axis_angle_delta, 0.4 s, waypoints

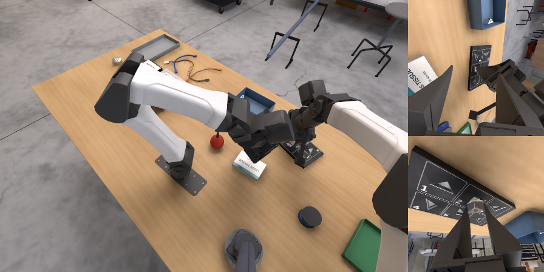R 405 57 34, 33 20 -92, -53 85 0, 27. L 297 166 139, 69 -8 -72, 66 -32 68, 75. Camera -105 47 634, 43 37 -82, 65 -76 0

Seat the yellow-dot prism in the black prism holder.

right position: -0.1 0.2 -0.6; rotation: -0.37 0.92 0.12 2.0; gripper: 2.5
left position: 0.0 0.0 0.0; rotation: 0.32 -0.51 -0.80 0.1
